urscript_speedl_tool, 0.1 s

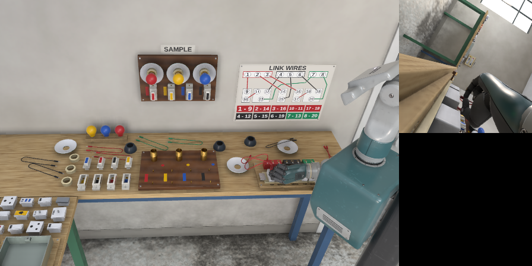R 323 996 1017, -74 18 65, -66 -4 -75, 0, tips 16 39 107, 19 53 109, 7 45 62, -10 43 56, -22 42 50. Base. Camera 1916, 2 63 78, 100 -3 0

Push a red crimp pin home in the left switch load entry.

speedl(in_tool([0.021, -0.001, 0.003, 0.00, 0.00, 0.00]), a=5)
rq_move(255)
set_thumb([-0.010, -0.035, 0.040])
set_index([-0.010, 0.030, 0.040])
set_middle([0.000, 0.005, -0.016])
set_ring([-0.002, 0.003, -0.009])
set_little([0.000, 0.000, 0.000])
set_base([0.000, 0.000, 0.00])
